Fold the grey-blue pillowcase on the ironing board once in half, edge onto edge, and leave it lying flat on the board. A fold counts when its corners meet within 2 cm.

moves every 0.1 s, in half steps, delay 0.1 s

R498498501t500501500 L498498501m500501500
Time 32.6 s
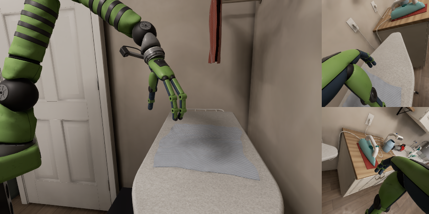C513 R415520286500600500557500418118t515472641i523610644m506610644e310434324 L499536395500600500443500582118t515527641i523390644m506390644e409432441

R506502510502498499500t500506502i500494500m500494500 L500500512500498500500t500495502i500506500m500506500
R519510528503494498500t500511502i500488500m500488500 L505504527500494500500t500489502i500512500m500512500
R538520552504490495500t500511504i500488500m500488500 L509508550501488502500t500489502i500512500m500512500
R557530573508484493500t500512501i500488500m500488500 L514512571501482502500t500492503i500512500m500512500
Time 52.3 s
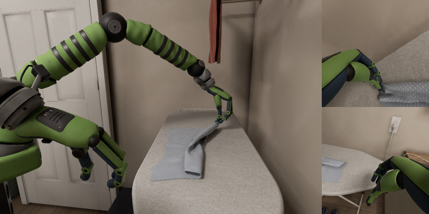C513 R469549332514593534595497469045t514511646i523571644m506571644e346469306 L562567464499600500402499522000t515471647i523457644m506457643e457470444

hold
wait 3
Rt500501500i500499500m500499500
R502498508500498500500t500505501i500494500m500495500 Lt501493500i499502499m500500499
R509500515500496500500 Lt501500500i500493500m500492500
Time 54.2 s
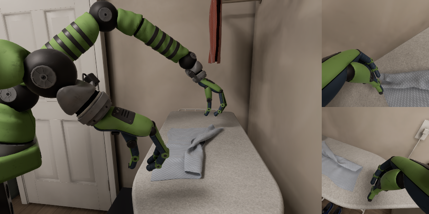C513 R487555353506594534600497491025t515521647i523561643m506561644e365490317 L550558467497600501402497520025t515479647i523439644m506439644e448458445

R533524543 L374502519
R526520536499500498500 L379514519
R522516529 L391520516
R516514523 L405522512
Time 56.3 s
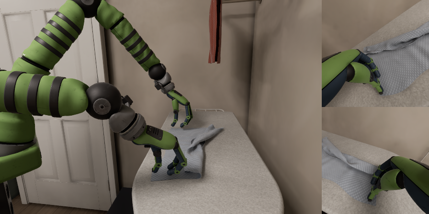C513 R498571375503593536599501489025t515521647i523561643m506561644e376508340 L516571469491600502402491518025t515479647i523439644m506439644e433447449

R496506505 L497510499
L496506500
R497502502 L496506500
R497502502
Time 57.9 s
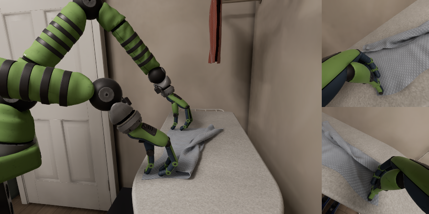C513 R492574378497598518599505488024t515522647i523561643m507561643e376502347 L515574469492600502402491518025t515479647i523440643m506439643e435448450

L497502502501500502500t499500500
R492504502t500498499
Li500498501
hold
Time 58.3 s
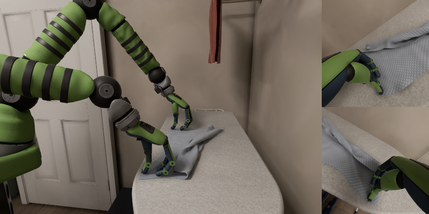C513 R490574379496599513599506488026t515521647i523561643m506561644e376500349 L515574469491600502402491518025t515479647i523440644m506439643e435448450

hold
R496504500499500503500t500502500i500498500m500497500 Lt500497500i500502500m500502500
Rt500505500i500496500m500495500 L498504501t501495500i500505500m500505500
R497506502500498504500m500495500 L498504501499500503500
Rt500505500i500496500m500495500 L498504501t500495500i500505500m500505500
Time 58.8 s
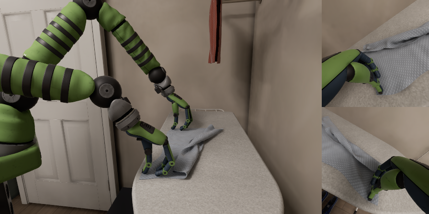C513 R490574379495599513599506488021t515523647i523559644m506559643e376500349 L516574469491600502402491518021t514477647i523441644m506441644e435448450

R497506502500500504500t500505499i500496500m500495500 L500504500500500504500t500495500i500505500m500505500
Ri500496500 L500504500500500504500t500495500i500505500m500505500
R498504501499500503500t500505499i500496500m500496500 L500502500501500506500t500495500i500505500m500505500
R498504501499500503500t499505499i500496500m500496500 L500502500t500495500i500505500m500505500
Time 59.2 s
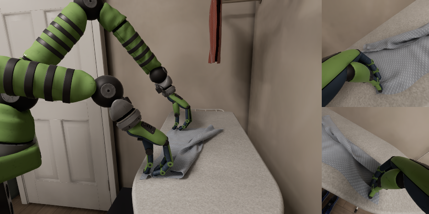C513 R490574379493599513599508488010t515528646i523554644m506553643e376502350 L516574469489599502402489518011t515474646i523447644m506447644e436449449

Rt499505499i500496500 L500504500501500506500i500505500m500505500
R498506501500500504500t499505499i500496500m500496501 L501504497501500506500t500495499i500505500m500505500
Rt500505499i500495500m500496501 L502502499501500506500i500505500m500505500
R498506501500500504500t500505499i500495500 L502502499501500506500t500495499i500505500m500505500
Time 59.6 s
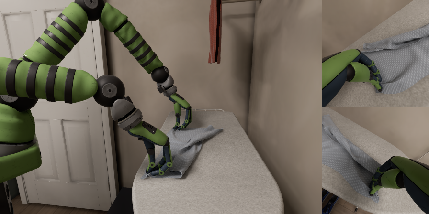C513 R490574379492599513599510488000t515534646i523549644m506549643e377504351 L516574469486599502403486518003t515471646i523454644m506454644e437449448

R497506502500500504500t499500500i500494500m500501500 L502504499501500506500t500499500i500503500m500502500
R496506500500500504500i500494499 L502504499501500506500t501495500i499502499m500502499
R496506500500500504500t500503500i499498499m500499500 L502504499501500506500t501490500i498504498m500503498
Rt500507500i498497498m500498500 Lt501488499
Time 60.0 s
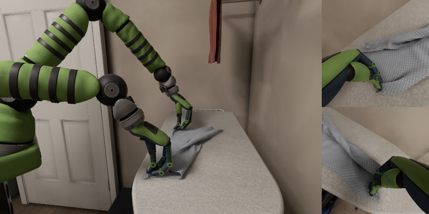C513 R491574379490599513599511488000t515534646i524546645m506548643e377507353 L517575469484599503403483518000t515470646i524457644m506456644e439450446

Rt501511499i498495496m500497499 Li499504498
hold
Ri499495497
hold
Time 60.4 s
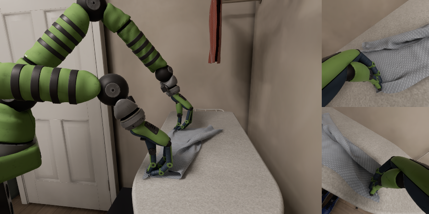C513 R490574379489598513598513488000t515535646i523545643m506547643e378509354 L517575469481598504404481518000t515470646i523457643m507456644e440451446

hold
R499494505499500494500 L500492496
R498484508499500487500 L498480492498500497500
R500468507499500487500 L499464491499500494500
R499452505500500488500 L500452493498500492500
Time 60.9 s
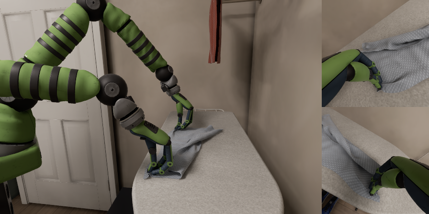C513 R491574380492599513599510488000t515535646i523545643m506547643e377506353 L517574468481598503403481518000t515468646i523457643m507456644e439450445

R499448503 L500448496498500492500m499504498
R499454503499500494500 L501454497499500494500
R500468500 L499468498
hold
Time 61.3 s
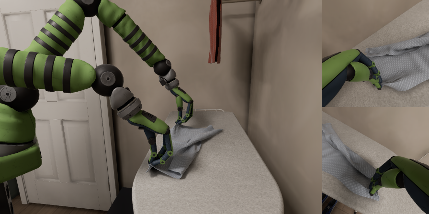C513 R492567380496599513599505488000t515535646i523545643m506547643e376499351 L518566467485599503403485518000t515468646i523457644m506455644e435447445

hold
L498496501
hold
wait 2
R493478497 L486476499499500498500
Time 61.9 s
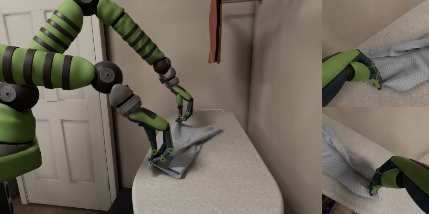C513 R492565380497599512599505488000t515535646i523545643m506547643e375498351 L518565467486599503403486518000t514468646i523457644m506455644e434446445

R490454494501500497500 L474454499
R484422489 L458422500500500496500
R478400487 L446402500500500496500
R477386486501500497500 L443386499500500496500
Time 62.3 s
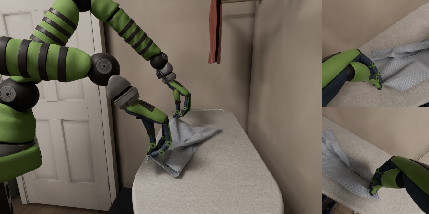C513 R491558379498599512599504488000t515535646i523545643m506547643e374494350 L514558467487599502403487518000t514468646i523457644m506455644e429442445

R476378487500500496500 L443378499500500496500
R473374486 L447374497
R470370488 L450372495
R467368487501500502500 L453370495499500498500
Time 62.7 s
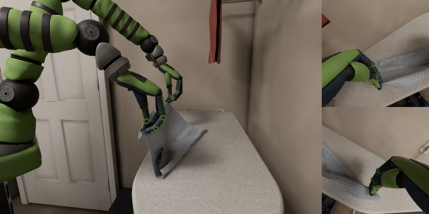C513 R488540377500599512599502488000t515535646i523545643m506547643e370483347 L506539466490599502402489518000t514468646i523457644m506455644e413434445

R464368491500500504500 L456370493
R460368491 L454368493
R452374494500500504500e477460500 L449374493
R433392498501500506500 L433392498
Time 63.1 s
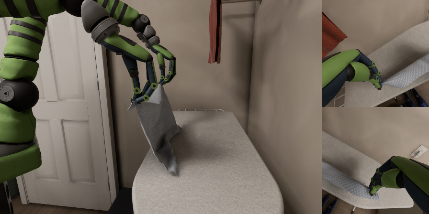C513 R483519375498599513599503488000t515535646i523545643m506547643e366475347 L500519465490600502402490519000t514468646i523457644m506455644e397429445

R417424501501500509500 L418422503
R413482506501500509500 L413482506
R419534509501500509500 L417534510e446494495
R444550508 L442550509
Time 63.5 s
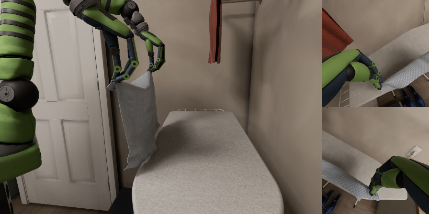C513 R471509375494599513599507488000t515535646i523545643m506547643e358465343 L488509466491600502402490518000t514468646i523457644m506455644e383427444

R468536505
hold
R493504500501498502500 L494502501
hold
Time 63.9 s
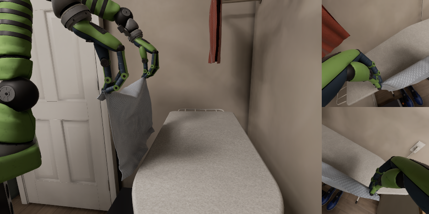C513 R466515376492599513599510488000t515535646i523545643m506547643e354460339 L483515466490600502402490519000t514468646i523457644m506455644e379426444

hold
R498498501500500500500
hold
hold
